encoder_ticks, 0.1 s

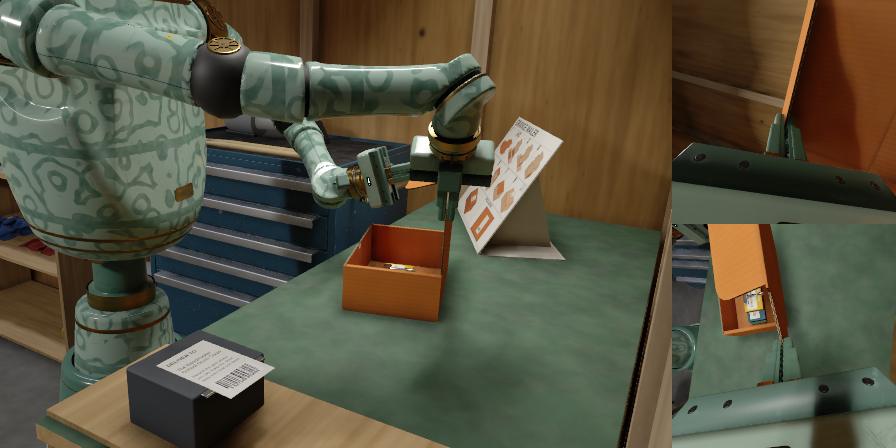R joints 81 4 -67 34 120 -98 -40, 612 -31 211, -6 47 -88, 99 10 -1, 2. L joints 36 48 -73 102 -61 -68 52, 537 213 223, 94 -16 31, 31 1 -95, 2. Torso joints 401. Base. Camera 701 -908 450, -27 92 -29, 96 29 3
2972,2092,1291,2432,3419,933,1588,2,2458,2596,1216,3213,1352,1272,2637,2,401,0,0,2048

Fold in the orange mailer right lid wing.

2974,2090,1292,2423,3423,926,1588,0,2453,2594,1220,3209,1356,1264,2639,0,401,0,0,2048
